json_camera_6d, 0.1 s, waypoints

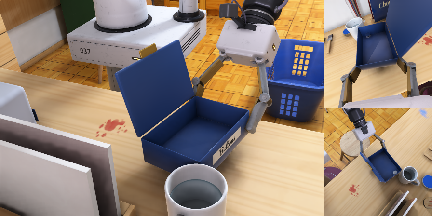R 106 15 615, -38 92 -13, -79 -25 56, 109. Camera 427, -8 -82 -57
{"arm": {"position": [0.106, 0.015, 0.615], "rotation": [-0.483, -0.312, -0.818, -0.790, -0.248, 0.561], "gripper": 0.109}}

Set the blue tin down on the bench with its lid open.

{"arm": {"position": [0.104, 0.006, 0.629], "rotation": [-0.479, -0.309, -0.822, -0.792, -0.252, 0.556], "gripper": 0.096}}
